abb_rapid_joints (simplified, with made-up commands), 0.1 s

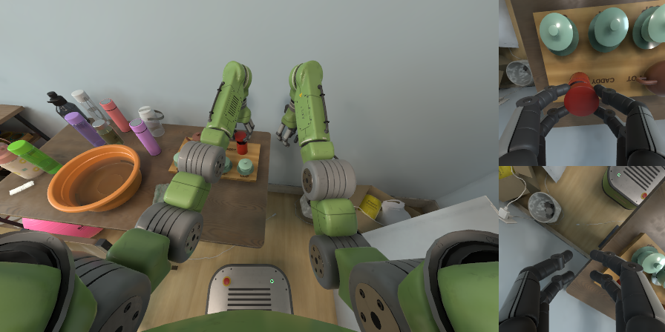R joints -3 27 73 16 113 156 -6, 610 -166 898, 0 0 -100, -54 84 0, 25, tips 19 -21 147, 18 20 146, -18 20 147, -18 -20 146. L joints -15 50 36 25 122 145 34, 658 40 878, 0 1 -100, 23 97 1, 33, tips 19 24 146, 18 -25 146, -18 -25 146, -18 25 146. Torso joints 551. Base. Head 0 53. Camera 109 -1 1389, 60 0 -80, 0 -100 0
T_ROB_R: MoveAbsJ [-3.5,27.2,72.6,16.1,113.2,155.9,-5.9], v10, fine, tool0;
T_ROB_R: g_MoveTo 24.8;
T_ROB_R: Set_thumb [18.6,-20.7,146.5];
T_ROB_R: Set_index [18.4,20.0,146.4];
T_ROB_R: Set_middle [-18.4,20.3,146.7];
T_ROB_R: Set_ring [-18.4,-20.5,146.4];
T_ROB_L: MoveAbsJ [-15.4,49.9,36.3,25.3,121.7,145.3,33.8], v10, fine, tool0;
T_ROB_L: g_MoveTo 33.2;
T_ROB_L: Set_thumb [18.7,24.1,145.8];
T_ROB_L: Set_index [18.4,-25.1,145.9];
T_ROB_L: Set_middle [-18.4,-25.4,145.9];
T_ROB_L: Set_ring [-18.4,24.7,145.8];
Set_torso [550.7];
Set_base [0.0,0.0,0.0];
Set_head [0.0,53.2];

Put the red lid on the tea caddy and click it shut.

T_ROB_R: g_MoveTo 24.9;
T_ROB_R: Set_thumb [18.7,-20.8,146.5];
T_ROB_R: Set_index [18.4,20.1,146.4];
T_ROB_R: Set_middle [-18.4,19.9,146.9];
T_ROB_R: Set_ring [-18.4,-20.0,146.5];
T_ROB_L: MoveAbsJ [-15.7,49.9,34.8,26.8,123.1,144.0,34.8], v80, fine, tool0;
T_ROB_L: g_MoveTo 18.3;
T_ROB_L: Set_thumb [18.2,-1.3,135.3];
T_ROB_L: Set_index [21.4,11.9,127.9];
T_ROB_L: Set_middle [-15.4,11.6,127.9];
T_ROB_L: Set_ring [-15.4,-11.4,127.8];
Set_base [-0.2,0.2,0.0];
